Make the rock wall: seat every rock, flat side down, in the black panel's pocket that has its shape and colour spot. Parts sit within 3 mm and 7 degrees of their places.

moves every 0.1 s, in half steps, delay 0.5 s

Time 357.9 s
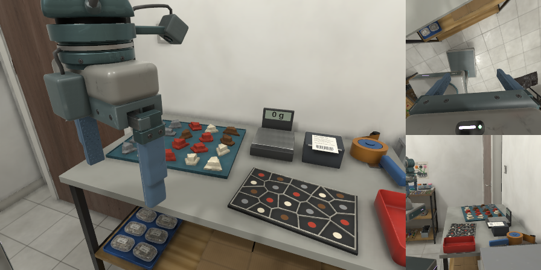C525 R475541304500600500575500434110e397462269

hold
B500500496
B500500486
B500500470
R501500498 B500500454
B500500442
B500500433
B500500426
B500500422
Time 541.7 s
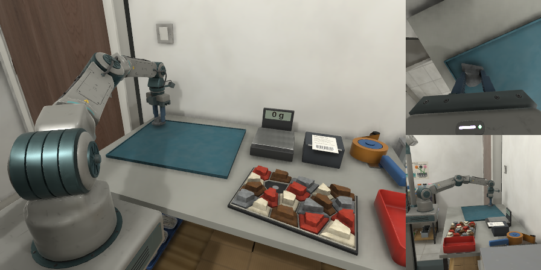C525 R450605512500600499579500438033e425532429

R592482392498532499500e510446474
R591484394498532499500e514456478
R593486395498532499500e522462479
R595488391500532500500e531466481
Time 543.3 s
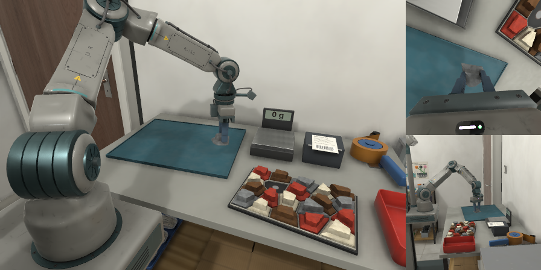C525 R519592430499600500507500400033e441496412

R569520419500524500500e575528490
R546522446501516498500e553524493
R525520468501508498500
R510512487
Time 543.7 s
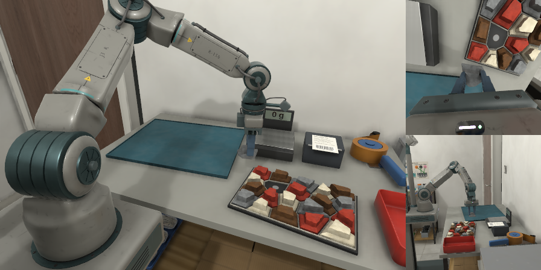C525 R538592408500600500484500401033e458497410

hold
hold
hold
R500512500
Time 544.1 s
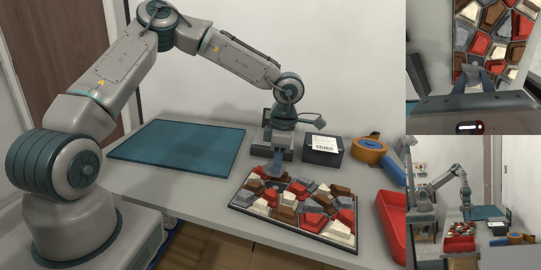C525 R553597390500600500467500406033e474503408

R500524500
R498534499499502502500
R498534499
R500530500500500500500
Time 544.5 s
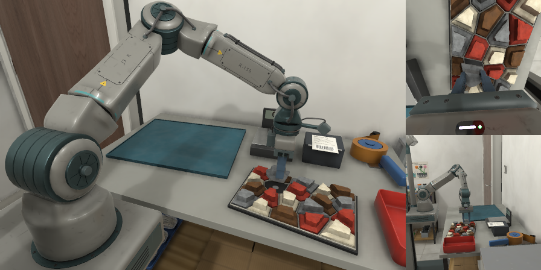C525 R553598389500600500467500406033e475503408

R500524500
R500514500
R498508499
hold
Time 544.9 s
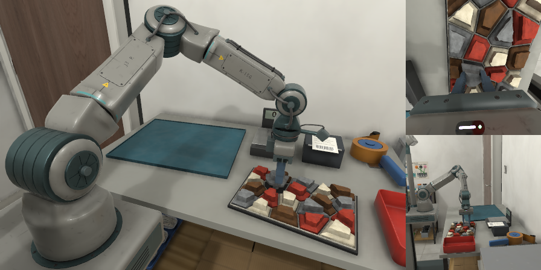C525 R553603389500600500466499406033e476505408

hold
hold
R500502500500500500511
hold
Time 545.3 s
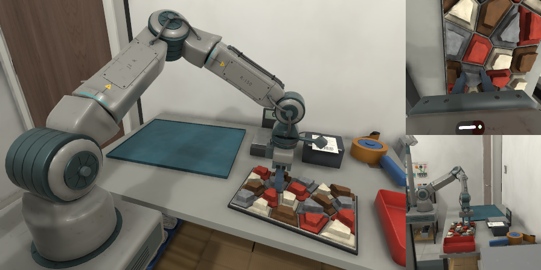C525 R553607389500600500466500406033e478507409

R500500500
R500494500
R500488500
R500476500
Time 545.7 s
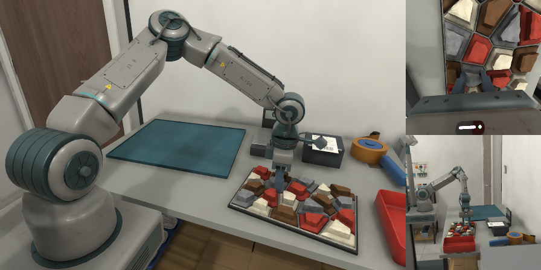C525 R553608389500600500466500406038e478507409

R500464500
R500458500e486484498
R500460500
R499474502
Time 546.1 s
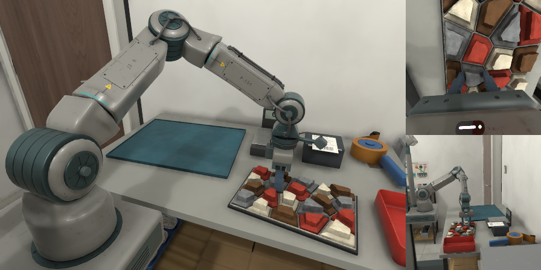C525 R553607389500600500466500406044e478507409

hold
hold
hold
R497488501500500500540
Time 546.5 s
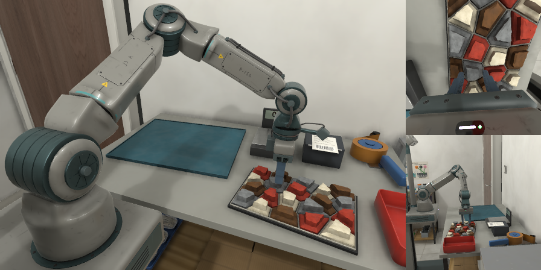C525 R553600389500600500466500406044e476504408

R488472503500500500540
R460458511500500500540
R427450520500500500526e421456500
R396444528e391448499
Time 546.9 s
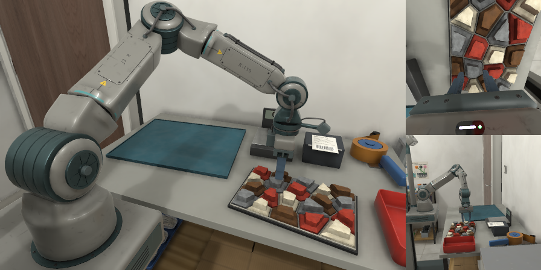C525 R553598389500600500466500406044e475503408

R375444534e371444490
R364446535e360444479
R361450536e356452468
R371454534e365462464
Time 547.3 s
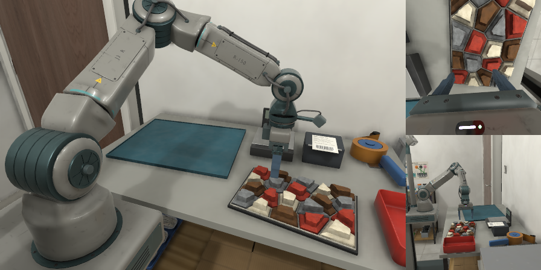C525 R548592390500600500466500406105e471499407

R386462530e381474462
R415474523
R445484515
R475492506
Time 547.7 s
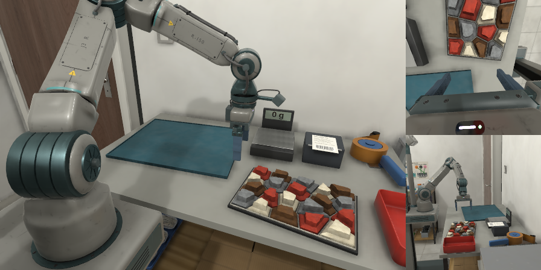C525 R522581397500600500466500406110e445488405

hold
R500500500
hold
hold
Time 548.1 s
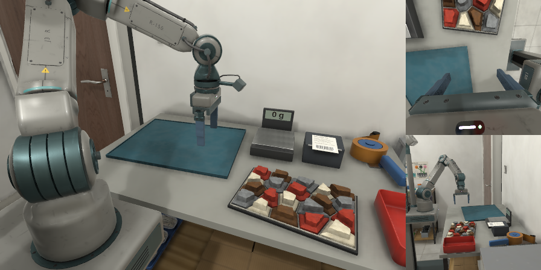C525 R501574403500600500466500406110e421482397

hold
hold
hold
hold
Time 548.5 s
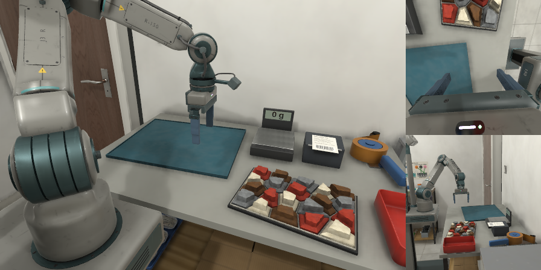C525 R499573403500600500466500406110e418481396

hold
hold
hold
hold
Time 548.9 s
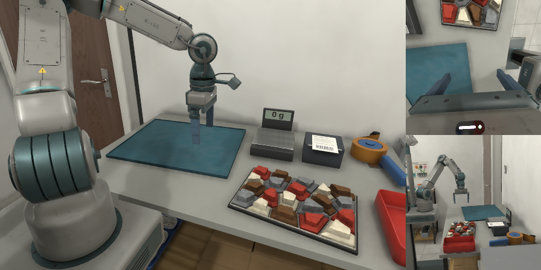C525 R500573403500600500466500406110e418481396

hold
hold
hold
hold
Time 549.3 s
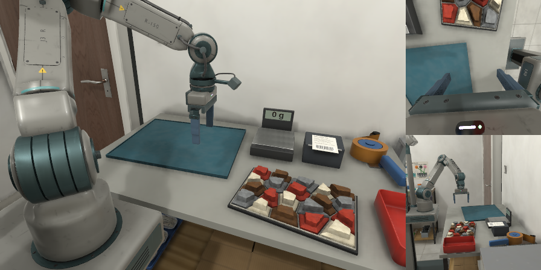C525 R500573403500600500466500406110e418481396

done
